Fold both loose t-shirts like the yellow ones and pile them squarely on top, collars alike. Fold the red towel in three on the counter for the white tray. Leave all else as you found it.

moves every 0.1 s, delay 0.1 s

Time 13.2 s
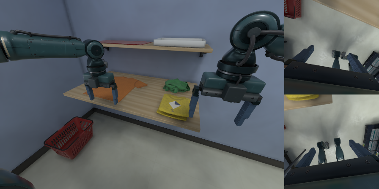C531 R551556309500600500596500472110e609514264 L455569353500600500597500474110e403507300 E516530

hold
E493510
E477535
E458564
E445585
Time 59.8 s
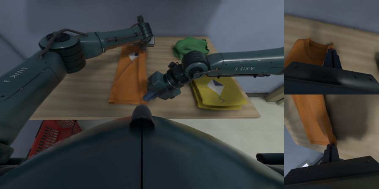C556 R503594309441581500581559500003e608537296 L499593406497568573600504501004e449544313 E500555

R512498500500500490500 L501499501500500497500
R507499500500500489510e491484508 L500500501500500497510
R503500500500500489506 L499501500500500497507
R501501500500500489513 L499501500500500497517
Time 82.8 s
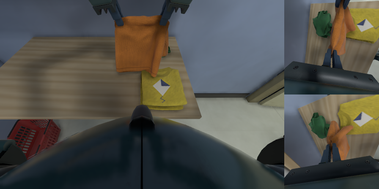C556 R516539348483590541501541409007e592494293 L482539347517589541500542409007e404509299 E500555

R506500503 L506500503
R510500504502500500500 L510500504502500500500
R513500506503500500500 L513500506503500500500
R515500507504500500500 L515500507504500500500
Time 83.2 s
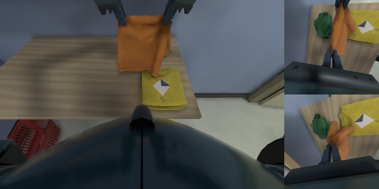C556 R519539349483589543501543410007e594494292 L485539349517589543500544410006e406509300 E500555

R517500509504500500500 L517500509504500500500
R517500509504500500500 L517500510504500500500
R516500509504500500500 L516500509504500500500
R514500509504500500500 L514500509504500500500
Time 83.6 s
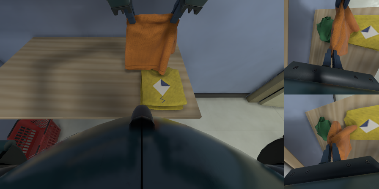C556 R525539353483586548501548413007e599497290 L492539353517586548500549413006e412508302 E500555

R513500510504501500500 L513500510504500499500
R512500510504501500500 L512500510504500499500
R511500510504500500500 L510500510504500500500
R510502510503500500500 L509501510503500500500
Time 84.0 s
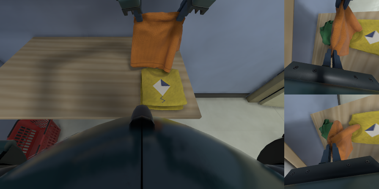C556 R531539357483583553500553415007e603499288 L497539357517583553500553416006e417508304 E500555

R510504511503500500500 L509504511503500500500
R508508511503500500500 L508508511503500500500
R507510511504500500500 L508511511504500500500
R506512510503500500500 L506512510e505502502
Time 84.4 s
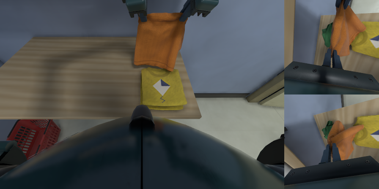C556 R535541362482581556500557418007e605501288 L501541362517581556500557418006e421509306 E500555

R505511509503500500500 L504510508503500500500
R503509507e501501500 L503508506
R502506504 L503506504
R501502502501500500500 L501503503
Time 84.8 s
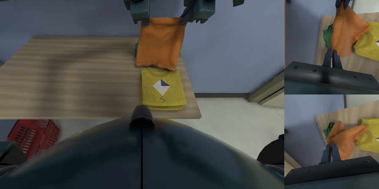C556 R536546365482579559500560420007e606504288 L503545365517579559500560420006e423510307 E500555

hold
R500500500
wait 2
B495500500
B482500500
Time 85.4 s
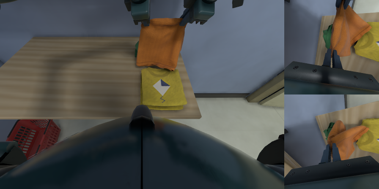C556 R537546365482579559500560420007e607504288 L503546365517579559500560420006e423511307 E500555

B467500500
L500498497501500500500 B459500500
B463500499
B477500499
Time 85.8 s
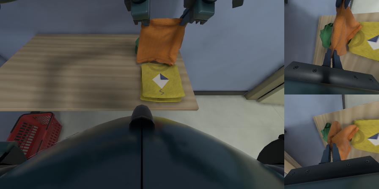C556 R537546365482579559500560420007e607504289 L503546365517579559500560420006e423511308 E500555

hold
hold
hold
hold
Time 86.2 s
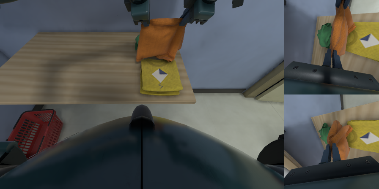C556 R537546365482579559500560420007e607504288 L503546365517579559500560420006e423511307 E500555

hold
hold
hold
hold
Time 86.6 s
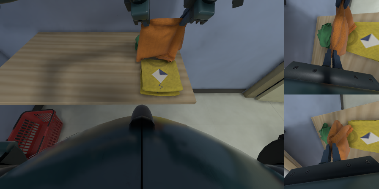C556 R537546365482579559500560420007e607504288 L503546365517579559500560420006e423511307 E500555

hold
hold
hold
hold
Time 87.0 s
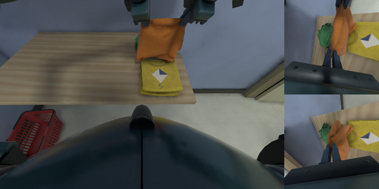C556 R537546365482579559500560420007e607504288 L503546365517579559500560420006e423511307 E500555

hold
hold
hold
R500498502 L500498502
R500496505501500500500 L500496505501500500500
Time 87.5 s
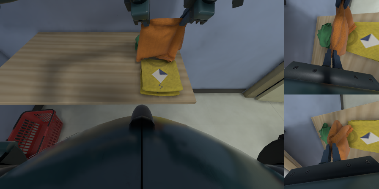C556 R537546365482579559500560420007e607504288 L503546365517579559500560420006e423511307 E500555

R499493508502500500500 L499493508502500500500
R499491510503500500500 L499491510503500500500
R499490512504500500500 L499490512504500500500
R499492515504500500500 L500491514504500500500
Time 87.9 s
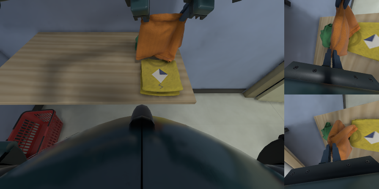C556 R536543369482577562500563422007e605503289 L502543369517577562500563422006e424510307 E500555

R499495516504500500500 L500494516504500500500
R500497517504500500500 L500497517504500500500
R501499518504500500500 L500499518504500500500
R500500520504500500500 L500500520504500499500
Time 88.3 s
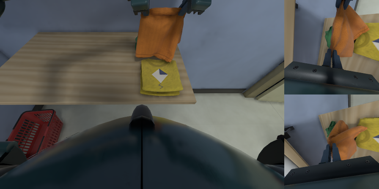C556 R536541376482573566500567426007e603503291 L502541376517573566500567426006e425511308 E500555

R500500521504500500500 L499501521504500499500
R500500520504500500500 L500501520504500500500
R500500517504500500500 L500500517504500500500
R500502515 L501501515503500500500
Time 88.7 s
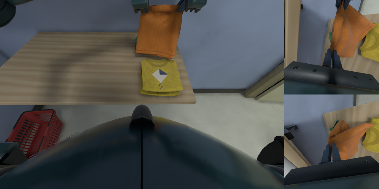C556 R536541385482570570500571429007e600505294 L502541384517570570500571429006e428513309 E500555

R500506511 L500506512
R500510508501500500500 L500510509e503502501
R500514506 L500513505
R500514503e499502502 L500514503
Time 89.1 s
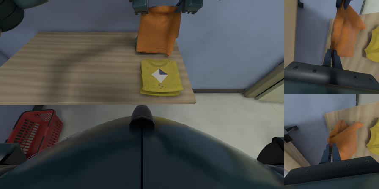C556 R536544389482568571500572430007e598507297 L502544389517568571500572430006e430514310 E500555

R500511497499500500500 L500512497499500500500
R500506491 L500507490
R500504484498500500500 L500503484498500500500
R500503480496500500500 L500502480496500500500
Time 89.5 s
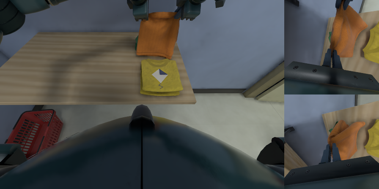C556 R536549387482569570500571430007e599508297 L502549387517569570500571430006e429516310 E500555

R500502479496500500500 L500502479496500500500
R500501479496500500500 L500502479496500500500
R500501480496500500500 L499502480496500500500
R500501481497500500500 L499501481497500500500
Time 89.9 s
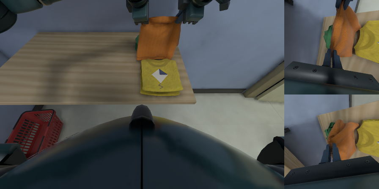C556 R536549378482573566500567425007e602507294 L502549378517573566500567426006e426515309 E500555

R500501482497500500500 L500501482497500500500
R500501483497500500500 L500501482497500500500
R500500484497500500500 L500500484497500500500
R500500486 L500500487
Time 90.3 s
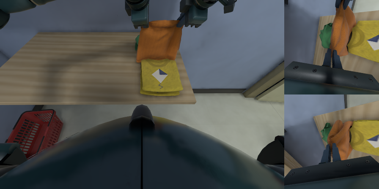C556 R536550371482576562500563423007e605506291 L502550370517576563500564423006e423515309 E500555

R500500490499500500500 L500500490498500500500
R500500493499500500500 L500500492
Re500497498
R500500499499500500500 L500500499e501496499
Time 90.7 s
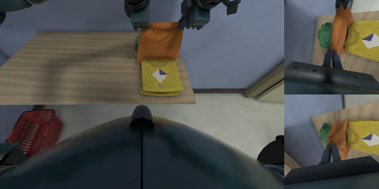C556 R536550366482577561500562422007e607506290 L502550366517577561500562421006e422514308 E500555

hold
hold
hold
R500502498 L500502498499500500500
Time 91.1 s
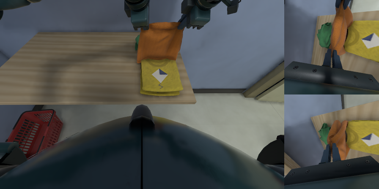C556 R536550366482578560500561421007e606505289 L502550366517577561500562422006e422513308 E500555

R500504496 L500504496
R500506493499500500500 L500506493499500500500
R501508491 L500508491499500500500
R501510489498500500500 L500510489498500500500
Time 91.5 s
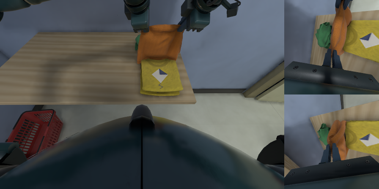C556 R536552364482578560500561421007e607506289 L502552364517578560500561421006e422513308 E500555

R501511488 L500511488498500500500
R500511488498499500500 L500511488498500500500
R500511488 L500511487498500500500
R500512488498500500500 L500511487498500501500
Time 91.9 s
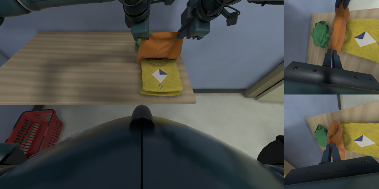C556 R536556359482580558501559419007e609507288 L502556359517580558501559419006e420515308 E500555

R500512487 L500511487
R500511487498500499500 L501512487498500500500
R500510488 L500511488
R500511488498500500500e503500497 L500511487498500500500
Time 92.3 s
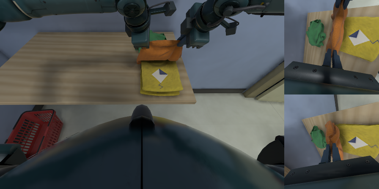C556 R536561354483581556501557418007e611509287 L503561354517581556500557418006e420517308 E500555

R501512487 L500511487498500500500
R500511487498500500500 L500511487498500500500
R500511488 L500511488498500500500
R500511488499500500500 L500512488
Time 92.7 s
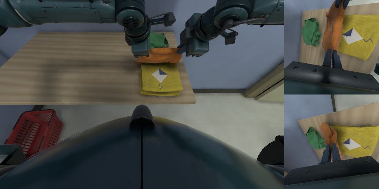C556 R536566348482582554501555417007e612509286 L503566348517582554500555416006e419518308 E500555

R500512487499500500500 L500512487499500500500e499501500
R500512487498500500500 L500511487498500500500
R500512488 L500511488
R500512488499500500500 L500512488
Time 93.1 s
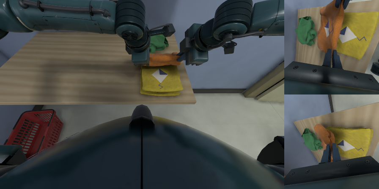C556 R536571343482583553501554416007e614511285 L503571343517584552501553415006e419519308 E500555

R500512488499500500500 L500511487499500500500
R500511488498500500500 L500511487498500500500
R500511488 L500512488
R500512487 L500512487499500500500
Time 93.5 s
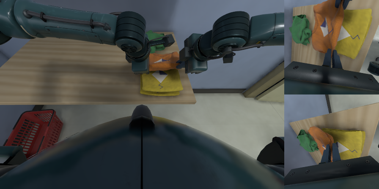C556 R537576338482584551501552415007e615513285 L503576338517584551501552414006e419522309 E500555

R500512487499500500500 L499511487498500500500
R500511487498500500500e501501499 L499510487
R500511487e501501499 L500511487
R500509487499500500500e502502499 L500510486499500500500
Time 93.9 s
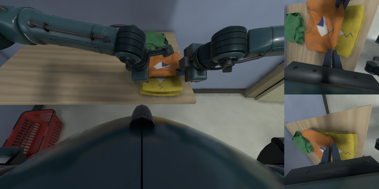C556 R537581332482585550501551414007e616515284 L503580332517585550501550414006e419524309 E500555

R501509486498500500500 L500509486498500500500
R500509486 L500509486498500500500
R500509486498500500500 L500509485498500500500
R500508486498500500500 L500507486498500500500
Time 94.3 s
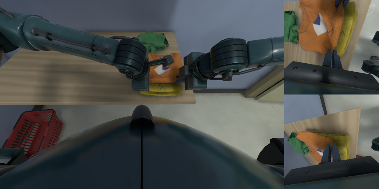C556 R537585327482586548501549413007e616517284 L503585326517586548501549413006e420526310 E500555

R500506488498500500500 L500506488498500500500
R500505490 L500505491
R500504493 L500503493
R500502496499500500500 L500502496499500501500
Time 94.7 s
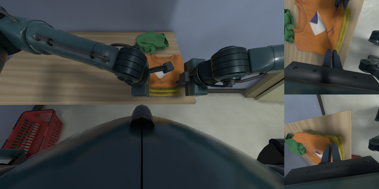C556 R537587322482587547501548412007e617518284 L503587322517587547501547412006e420528310 E500555

hold
hold
hold
R500498502 L500498501
R500493504 L499493503
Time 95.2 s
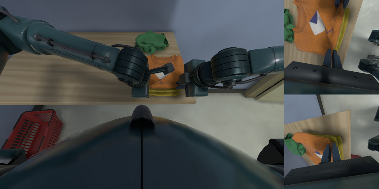C556 R537587322482587546501547412007e617518284 L503587321516587546500547412006e421528310 E500555

R499487506499500500500 L499487507499500499500e495490497
R498481509 L499482510
R498477512e496484498 L498478511
R497475513e495484499 L497475513
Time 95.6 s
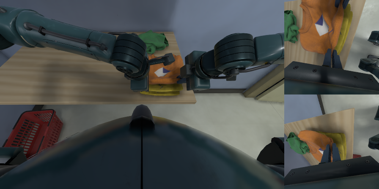C556 R536581325482587546501546411007e617516283 L502580324517587546501546411006e419524309 E500555

R496475514 L496475514
R496476515 L496476515
R495476516 L495477516
R494476516 L494476517
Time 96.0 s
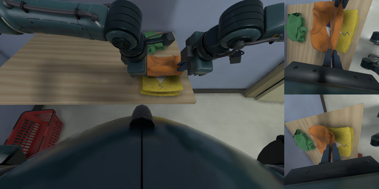C556 R535570331482587546501546411007e615510283 L501570330517587545501546411006e416519308 E500555

R493476516 L493476517
R492476516 L493476517501500500500
R492476515 L492477515
R492476514 L492476514
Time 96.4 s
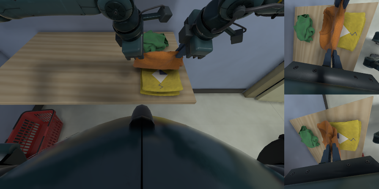C556 R531560338482587545501546411007e611506285 L498560337517587546501546411006e414516306 E500555

R492476511e488486503 L492476512
R491475511 L491475511
R490475510 L490475510501500500500
R489475509 L489475510e494489493
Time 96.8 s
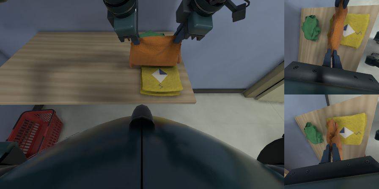C556 R528549343482587546501546411007e606501287 L494549342517587546501546411006e411512304 E500555

R489475508501500500500 L489475509501500500500
R488474508 L488474509
R487475508502500500500 L488474508501500500500
R487475507 L487475507502500500500
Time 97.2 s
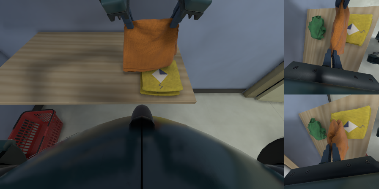C556 R523538346482587547501547412007e601496289 L489538346518587547501547412006e409508301 E500555

R488477505 L488477506
R489479504501500500500 L489479504
R491485503 L491485503501500500500
R494489502501500500500 L494490502
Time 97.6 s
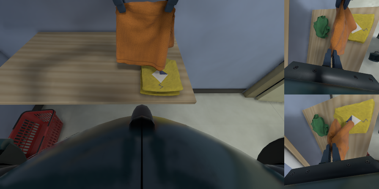C556 R518529348482586548501549413007e595492290 L484529348518586548500549413006e407506299 E500555

R497495501 L497494501
hold
hold
R500500500
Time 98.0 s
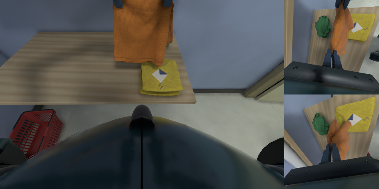C556 R516527349482586548501549413007e593491290 L483527348518586548500549413006e406505298 E500555

hold
B500501500
B500504500
B500508500
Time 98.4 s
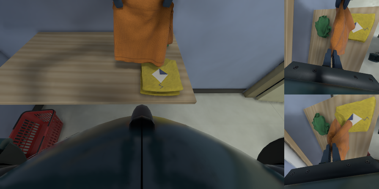C556 R516527349482586548501549413007e593491290 L483527348518586549500549413006e406505298 E500555

B500512500
B500516500
B500519500
B500522500
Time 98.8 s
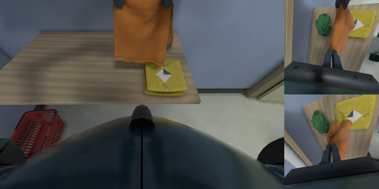C556 R516527349482586548501549413007e594491290 L483527348518586549500549413006e407505298 E500555

B500525501
B500528501
B500530500
B500532500
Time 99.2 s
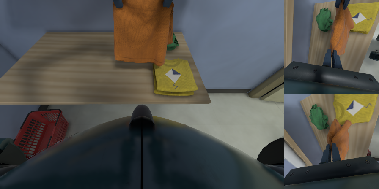C556 R516527349482586548501549413007e595491290 L483527348518586548500549413006e408505298 E500555

B500534500
B500536500
B500538500
B500538501
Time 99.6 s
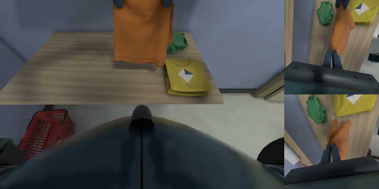C556 R517527349482586548501549413007e595491290 L483527348518586548500549413006e408505298 E500555

B500539501
B500540500
B500540500
B500539500
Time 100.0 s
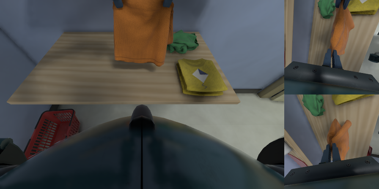C556 R517527349482586548501549413007e595491290 L483527348518586548500549413006e408505298 E500555

B500538501
B500537501
B500536500
B500534500
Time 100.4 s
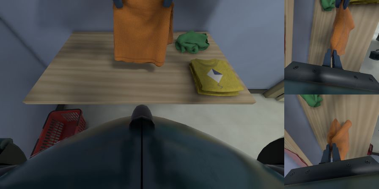C556 R517527349483586548501549413007e595491290 L483527348518586549500549413006e408505298 E500555

B500532500
B500530501
B500527500
B500524500
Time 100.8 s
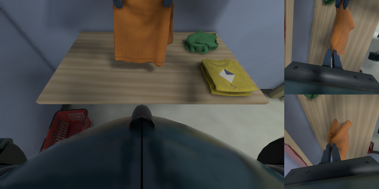C556 R516527349483586548501549413007e595491290 L483527348518586548500549413006e408505298 E500555

B500521500
B500518500
B500515500
B500511500
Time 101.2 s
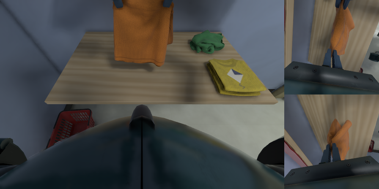C556 R517527349483586548501549413007e594491290 L483527348518586548500549413006e407505298 E500555

B500507500
hold
hold
hold
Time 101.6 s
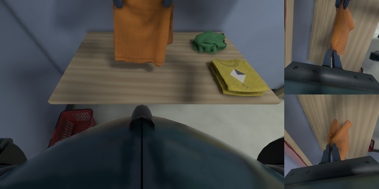C556 R517527349483586548501549413007e593491290 L483527348518586548500549413006e406505298 E500555

E500494
E500473
E500442
E500415
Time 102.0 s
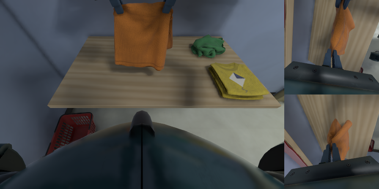C553 R516528348482586548501549413007e593492289 L483528348518586548500549413006e406506297 E500552

E500405
E500420
E500449
hold
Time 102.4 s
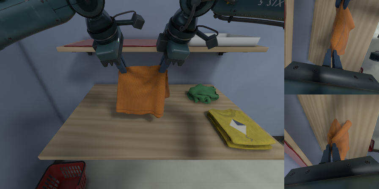C532 R517536344482586548501549413007e593500286 L483536344518586549500549413006e406514293 E500531

hold
hold
hold
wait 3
R500500500500500500512 L500499500
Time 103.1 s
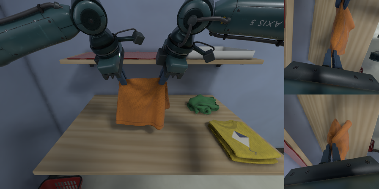C529 R517537344482586548501549413007e593501285 L483537343518586548500549413006e406515293 E500528

L500497500501500500500
R500499500501501500522 L500496500
L500494500501500500500
R501498500500500500515 L500493499502500500500
